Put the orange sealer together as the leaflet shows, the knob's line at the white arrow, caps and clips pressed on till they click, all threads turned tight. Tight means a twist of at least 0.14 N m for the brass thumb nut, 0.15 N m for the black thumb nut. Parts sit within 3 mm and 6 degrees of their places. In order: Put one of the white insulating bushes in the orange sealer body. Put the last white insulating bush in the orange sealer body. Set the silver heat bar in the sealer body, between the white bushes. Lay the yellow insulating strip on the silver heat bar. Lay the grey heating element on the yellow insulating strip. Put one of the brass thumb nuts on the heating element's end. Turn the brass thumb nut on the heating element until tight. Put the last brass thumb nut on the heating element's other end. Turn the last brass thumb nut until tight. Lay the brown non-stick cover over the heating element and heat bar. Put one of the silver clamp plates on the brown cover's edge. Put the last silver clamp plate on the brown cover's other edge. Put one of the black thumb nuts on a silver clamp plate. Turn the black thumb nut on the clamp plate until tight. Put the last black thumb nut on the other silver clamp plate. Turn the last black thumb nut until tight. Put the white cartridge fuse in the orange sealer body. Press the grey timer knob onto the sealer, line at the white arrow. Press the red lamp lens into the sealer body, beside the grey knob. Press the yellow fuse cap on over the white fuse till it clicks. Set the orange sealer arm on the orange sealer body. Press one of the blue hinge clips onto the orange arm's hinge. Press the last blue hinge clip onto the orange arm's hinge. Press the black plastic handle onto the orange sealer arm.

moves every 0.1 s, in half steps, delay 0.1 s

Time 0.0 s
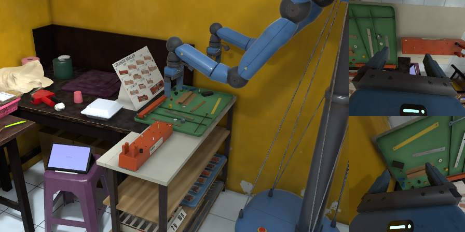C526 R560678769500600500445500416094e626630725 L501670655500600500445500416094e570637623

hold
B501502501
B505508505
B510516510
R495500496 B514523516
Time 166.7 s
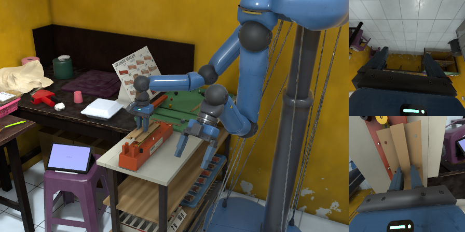C526 R466707629500600500409500542022e541646655 L515665499465583456578500438094e573669572

hold
hold
R500500500
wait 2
R514504494
R530506486
R530508486
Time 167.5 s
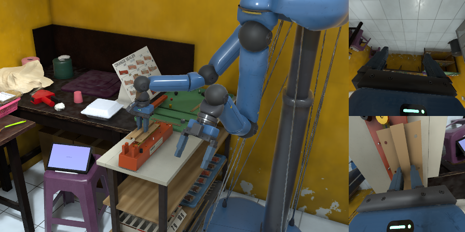C526 R467708628500600500409500542022e542647655 L515665499465583456578500438094e573669572

R520510490498502499500
R510510495
R503510499
R500512500
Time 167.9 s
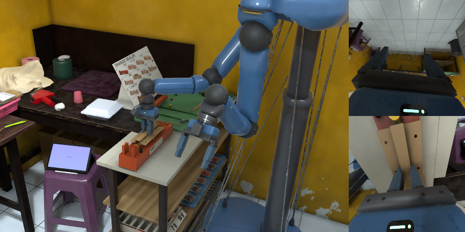C526 R472710626500600499409500542022e546650655 L515665499465583456578500438094e573669572

R500510500
R500510500
R500510500
R500512500
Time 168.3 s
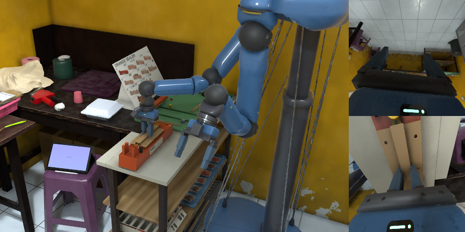C526 R472713626500600499409501543022e546650655 L515665499465583456578500438094e573669572

R500512500
R500508500
hold
hold
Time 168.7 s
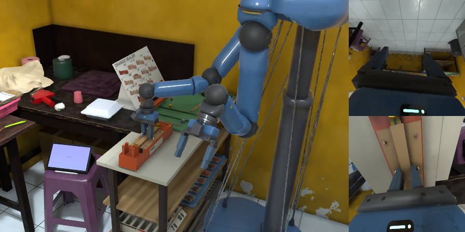C526 R472715626500600500410500543022e546650655 L515665499465583456578500438094e573669572

R500500500499500502510
R500500500499500502507
hold
hold
hold
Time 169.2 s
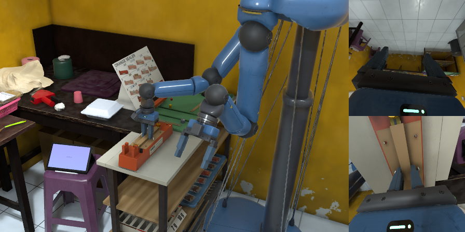C526 R472715626500600500409500542029e546650655 L515665499465583456578500438094e573669572

hold
hold
hold
R503480503
R507460511
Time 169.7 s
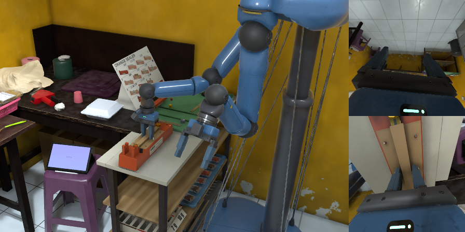C526 R471715626499600499409500542029e546650655 L515665499465583456578500438094e573669572

R521462538
R537474568501502498500
R548486587
R552492592500502500500
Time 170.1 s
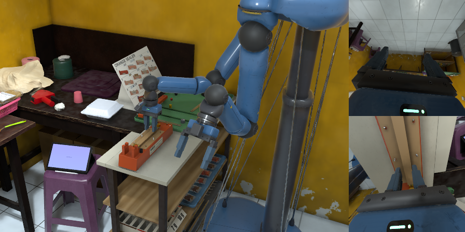C526 R476708634499600499410500543029e552655660 L515665499465583456578500438094e573669572

R554498595
R554502595501502498507
R554504595501504498500
R552504594
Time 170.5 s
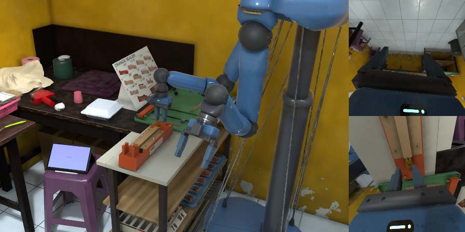C526 R488707655499600499410500544029e565663669 L515665499465583456578500438094e573669572

R552504594503502499500
R552506594503502499500
R554508595
R554508595501502498500
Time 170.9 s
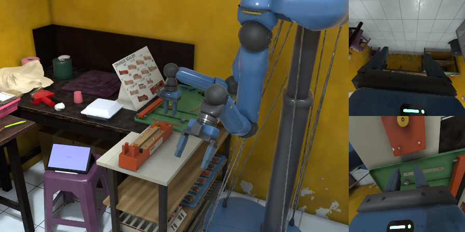C526 R499707675499600499411500546036e577667675 L515665499465583456578500438094e573669572

R552508594503504499500
R552508594
R552508594500502500500
R550510594500502500500
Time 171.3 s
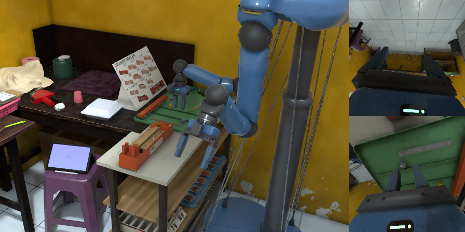C526 R511709696500600499412500548036e587668678 L515665499465583456578500438094e573669572

R550510594503502499500
R552512594503504499500
R552512594
R552512594
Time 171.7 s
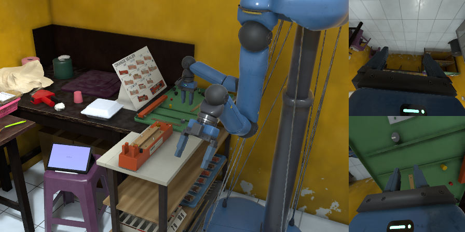C526 R522711717499600499413500550036e591669679 L515665499465583456578500438094e573669572

R552512594503502499500
R550514592
R543514581501502498500
R535514568
